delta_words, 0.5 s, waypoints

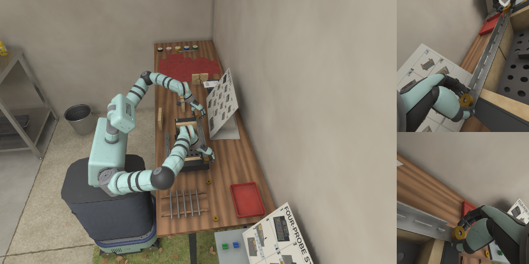R 41 1032 806, 0 100 -1, 95 0 -31, 27, tips 12 19 105, 20 59 105, 5 59 105. L -5 1032 1142, -1 100 0, -95 -1 31, 27, tips 13 -20 104, 21 -59 105, 5 -60 105. Base. Camera 2026, 0 72 70, 100 0 0

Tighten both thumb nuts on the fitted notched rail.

R down 1 near 1 ccw 63 open 2t501498500i500501500m500501501 L right 1 near 1 ccw 63 open 2t499502500i499499500m500500500 B500500500
